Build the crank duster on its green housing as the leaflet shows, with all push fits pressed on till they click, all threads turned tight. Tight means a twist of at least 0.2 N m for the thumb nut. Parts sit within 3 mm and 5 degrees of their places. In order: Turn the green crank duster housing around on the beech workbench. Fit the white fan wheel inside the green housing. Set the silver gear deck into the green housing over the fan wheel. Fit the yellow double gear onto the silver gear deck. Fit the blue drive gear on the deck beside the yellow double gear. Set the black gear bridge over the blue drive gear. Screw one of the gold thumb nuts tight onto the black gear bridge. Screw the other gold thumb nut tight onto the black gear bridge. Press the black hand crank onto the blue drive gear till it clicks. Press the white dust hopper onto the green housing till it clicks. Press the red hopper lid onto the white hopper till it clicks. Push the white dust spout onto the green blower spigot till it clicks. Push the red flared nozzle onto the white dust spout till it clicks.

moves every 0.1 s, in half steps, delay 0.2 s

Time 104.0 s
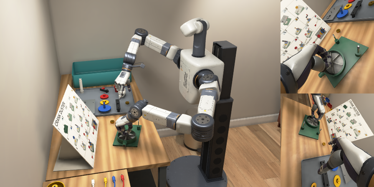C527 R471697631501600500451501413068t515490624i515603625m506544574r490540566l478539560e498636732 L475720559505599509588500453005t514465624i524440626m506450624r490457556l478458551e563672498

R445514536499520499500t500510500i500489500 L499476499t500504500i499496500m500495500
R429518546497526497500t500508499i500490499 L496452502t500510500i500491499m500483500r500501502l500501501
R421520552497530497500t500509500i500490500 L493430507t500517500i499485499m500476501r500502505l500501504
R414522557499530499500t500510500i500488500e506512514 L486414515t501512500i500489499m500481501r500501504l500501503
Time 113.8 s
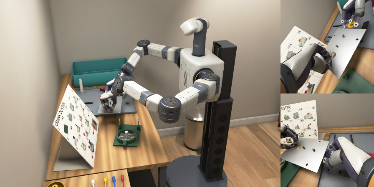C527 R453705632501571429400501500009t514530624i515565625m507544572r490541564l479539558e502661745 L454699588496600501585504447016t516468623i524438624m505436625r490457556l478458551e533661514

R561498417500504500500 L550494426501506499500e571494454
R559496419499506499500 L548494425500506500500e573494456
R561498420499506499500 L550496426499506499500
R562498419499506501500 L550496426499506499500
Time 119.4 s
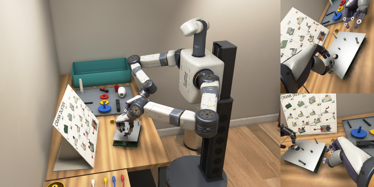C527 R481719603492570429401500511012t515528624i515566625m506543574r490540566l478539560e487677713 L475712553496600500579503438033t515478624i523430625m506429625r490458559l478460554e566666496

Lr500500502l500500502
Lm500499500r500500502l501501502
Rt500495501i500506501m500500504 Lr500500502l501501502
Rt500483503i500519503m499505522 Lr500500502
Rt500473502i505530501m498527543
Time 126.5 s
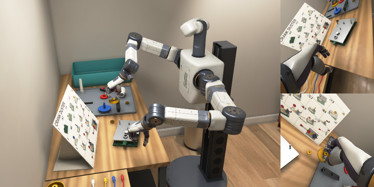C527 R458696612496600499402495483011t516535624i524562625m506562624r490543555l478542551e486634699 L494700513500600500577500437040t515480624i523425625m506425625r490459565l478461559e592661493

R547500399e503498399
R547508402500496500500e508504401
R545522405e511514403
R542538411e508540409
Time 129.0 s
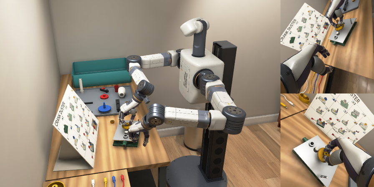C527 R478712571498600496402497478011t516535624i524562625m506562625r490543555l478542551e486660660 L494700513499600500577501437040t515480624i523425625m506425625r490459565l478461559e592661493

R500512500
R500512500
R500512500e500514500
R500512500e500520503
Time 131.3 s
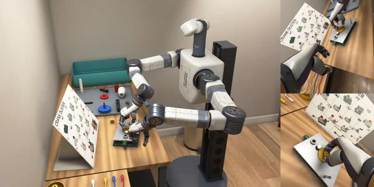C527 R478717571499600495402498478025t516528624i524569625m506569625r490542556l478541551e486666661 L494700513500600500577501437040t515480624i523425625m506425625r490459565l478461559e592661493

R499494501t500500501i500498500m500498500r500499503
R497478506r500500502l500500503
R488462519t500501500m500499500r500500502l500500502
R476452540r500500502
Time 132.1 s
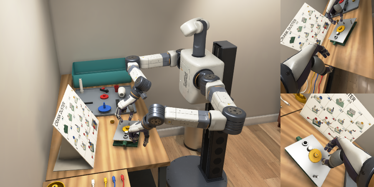C527 R472706581499600495402498478031t515524624i524570625m506570625r490540565l478540558e483660673 L494700513499600500577501437040t515480624i523425625m506425625r490459565l478461559e592661493

R447468590503500500500l501499501
R445476591
R445482591
R445488591501498499500e509494587
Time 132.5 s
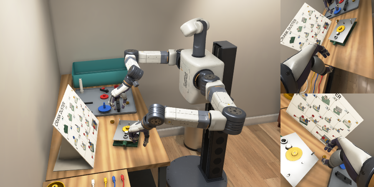C527 R461698599498600497402498478031t515524624i524570625m506570625r490540566l479539560e482656692 L495700513499600500577501437040t515480624i523425625m506425625r490459565l478461559e592661493

R447496590e513498583
R445502591503500500500e517500581
R445512591503500500500
R445524588503500500500
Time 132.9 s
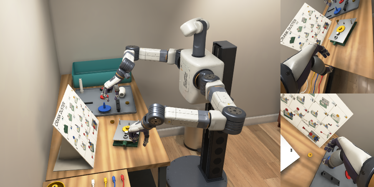C527 R450696619499600498403499477031t515524624i524570625m506570625r490540566l479539560e484656711 L494700513499600500577501437040t515480624i523425625m506425625r490459565l478461559e592661493

R452538581
R461550568
R471550549503500500500
R485540525
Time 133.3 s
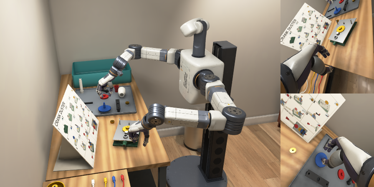C527 R439702637499600499403499477031t515524624i524570625m506570625r490540566l479539560e489661724 L494700513499600500577501437040t515480624i523425625m506425625r490459565l478461559e592661493

R493526507500500500500
R499516501
R500506500
R501502499
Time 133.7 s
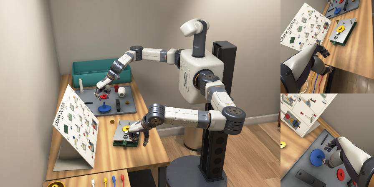C527 R436710642500600500403500477031t515524624i524570625m506570625r490540566l479539560e490664726 L494700513499600500577501437040t515480624i523425625m506425625r490459565l478461559e592661493

hold
R500502500
hold
hold
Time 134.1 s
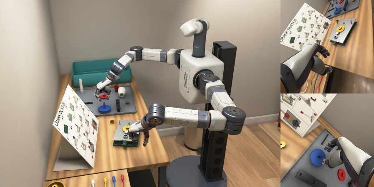C527 R436710642500600500403500477031t515524624i524570625m506570625r490540566l479539560e490665726 L494700513500600500577501437040t515480624i523425625m506425625r490459565l478461559e592661493

hold
R500512500
R501526499e500502500
R500536500e501510501
R500538500500498500500t500504500i500495500m500495500e503518503
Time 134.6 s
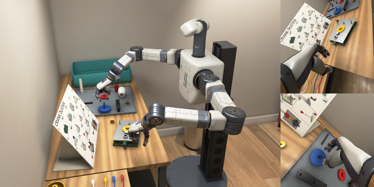C527 R436712642500600500403500477031t515524624i524570625m506570625r490540566l479539560e490665726 L495700513499600500577501437040t515480624i523425625m506425625r490459565l478461559e592661493

R500538500e500514497
R500532500t500504500i500495500m500495500e500514497
R500516500t500504500i500497500m500497500e501510501
Rt500501500m500499500e500500500
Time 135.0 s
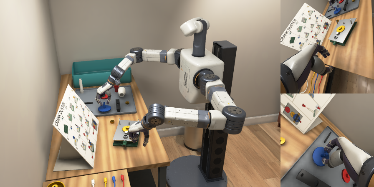C527 R436720642500600500403500476024t516527624i524566625m506566625r490540566l479539560e490668726 L495701513500600500577500437040t515480624i523425625m506425625r490459565l478461559e592661493

Rt500505499i499496499m500497499r500500498l500500498
R501500499t500501500i500499500m500499500r500500499l500500499
Rt500505499i499497499m500497499r500500499
R500500500t499502501i500496501m500496501r500500501l500500501
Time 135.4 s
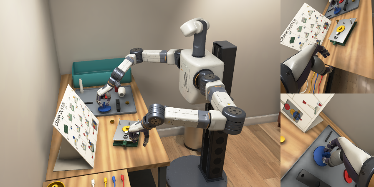C527 R436721642500600500403500476017t516531624i524562625m506563625r490540565l479539559e490668726 L495700513499600500577501437040t515480624i523425625m506425625r490459565l478461559e592661493

Rt499502501
Rt499502501i500496501m500496501
Rt500505500i500493499m500495500
Rt500506500i500493500m500494500
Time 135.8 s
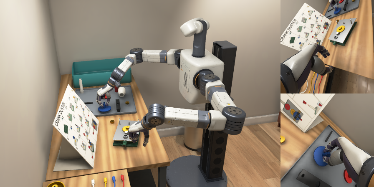C527 R436721642500600500403500476011t515533625i524559626m506559626r490540566l479539559e490668726 L494700513499600500577501437040t515480624i523425625m506425625r490459565l478461559e592661493

Rt500502499i500497499m500499499
Rt501507497i499497498m500498498r500500499
Rt502513496i499495497m499496497r500500497l500500498
Rt502515495i498493497m499494497l501500497
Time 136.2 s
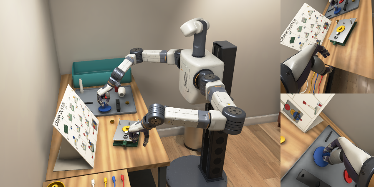C527 R436721642500600500403500476007t514534625i524555626m506557626r490540566l479539559e490668726 L494700513499600500577501437040t515480624i523425625m506425625r490459565l478461559e592661493

Rr500500497
Rm500493497r500500497l501501497
Rr500500497
Rr500500497l500500498
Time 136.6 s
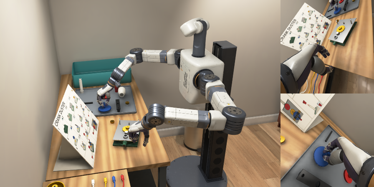C527 R436721642500600500403500476005t515536624i524556626m506557625r490540563l479539557e490668726 L494700513500600500577501437040t515480624i523425625m506425625r490459565l478461559e592661493

R500498500r500500497l500500498
R503484497
R504466493r500501497l500501498
R513446480
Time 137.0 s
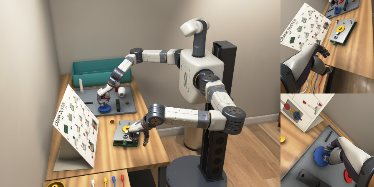C527 R436721642500600500403500476005t515536624i524556626m506557625r491540559l479540554e490668726 L494700513500600500577501437040t515480624i523425625m506425625r490459565l478461559e592661493

R524432468
R535424453r499501499l500501499
R542426443500502500500
R549434433e480462443
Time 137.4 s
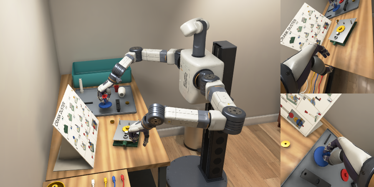C527 R440709637500600500403500476005t515536624i524556626m506557625r491541557l479541552e488663722 L494700513500600500577500437040t515480624i523425625m506425625r490459565l478461559e592661493

R554446427r500502499e481464438
R558458423e482470428
R559468421e485476426
R561472417e487480417
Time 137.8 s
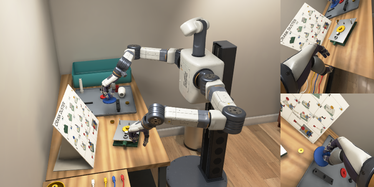C527 R451696623499600500403499477005t515536624i524556626m506557625r490543556l478541551e484656709 L495701513500600500577500437040t515480624i523425625m506425625r490459565l478461559e592661493

R561480417e491484413
R562488416e495484414
R562500416500502500500e500490412
R559522421e504504411
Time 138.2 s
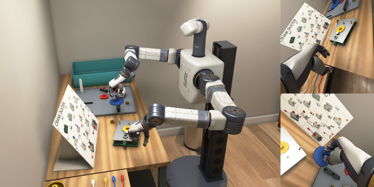C527 R463690605500600500403500477005t515536624i524556626m506557625r490543556l478541551e482651691 L494700513500600500577500437040t515480624i523425625m506425625r490459565l478461559e592661493

R555540426e507516416
R543554442e508524433
R532560456e507530452
R519548477e505524472
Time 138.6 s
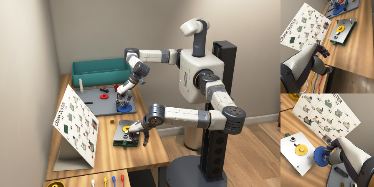C527 R476696588500600500402500478005t515536624i524556626m506557625r490543556l478541551e483654674 L494700513500600500577500437040t515480624i523425625m506425625r490459565l478461559e592661493

R508532491
R501516499
R501508499
R501502499
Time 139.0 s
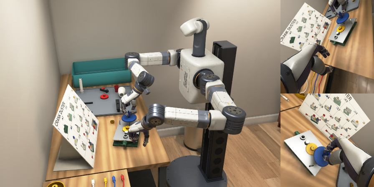C527 R479705584500600500402500478005t515536624i524556626m506557625r490543556l478541551e484658670 L494700513499600500577501437040t515480624i523425625m506425625r490459565l478461559e592661493

hold
hold
R499500501
Rt501512496i498492497m500494497
hold
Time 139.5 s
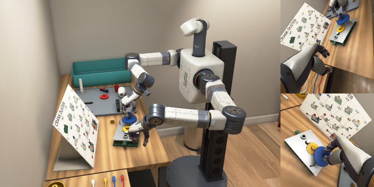C527 R479706583500600500402500478005t515536624i524556626m506557625r490543556l478541551e484658670 L494700513500600500577501437040t515480624i523425625m506425625r490459565l478461559e592661493

hold
hold
R500500500499500501500
R499504499499500504500
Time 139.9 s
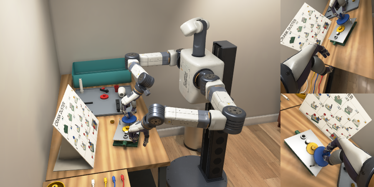C527 R479706584500600500402500478005t515536624i523556626m507557625r490543556l478541551e484658670 L494700513500600500577501437040t515480624i523425625m506425625r490459565l478461559e592661493

R499508499
R500510500
R500512500499500501500
R500512500
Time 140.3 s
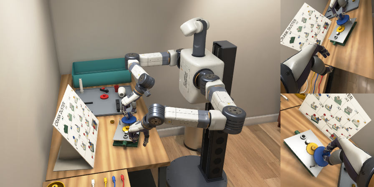C527 R479708583498600500402498478005t515536624i523556626m507557625r490543556l478541551e484659670 L494700513500600500577501437040t515480624i523425625m506425625r490459565l478461559e592661493

R500512500
R500510500
R500510500
R500512500
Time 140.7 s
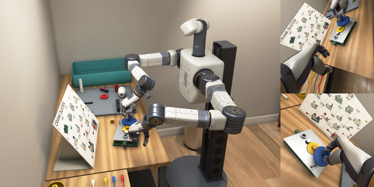C527 R479710583497600499402497478005t515536624i523556626m507557625r490543556l478541551e483661670 L494700513500600500577501437040t515480624i523425625m506425625r490459565l478461559e592661493

R500512500
R500508500
R500504500
hold
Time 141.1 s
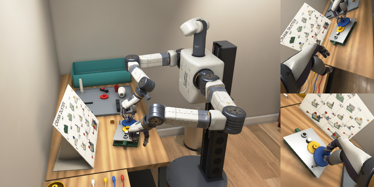C527 R479712583497600499402497478005t515536624i523555626m507556625r490543556l478541551e484662670 L494700513500600500577501437040t515480624i523425625m506425625r490459565l478461559e592661493

hold
Rt500507498i499496499m500497499
Rt500501500i500499500m500499500
Rt500498500i500502500m500502500
Rt500496500i500504500m500504500
Rt500491500i501511500m500510500r500499502l500499502
Rt500491500i500513499m500511500r500498504
Rt500495500i500508499m500507500r500497505l500498505
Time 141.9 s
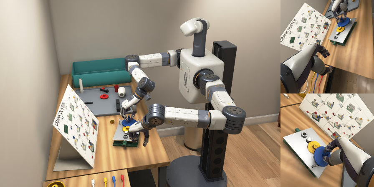C527 R479713583497600499402497478014t515531624i524561626m507561625r490543556l478541552e484662670 L494700513500600500577500437040t515480624i523425625m506425625r490459565l478461559e592661493

Ri499502500m500502500r500499506l500499503
Ri500499500m500499500r500500504
Rr500501503l501500502
R500492500r500500502
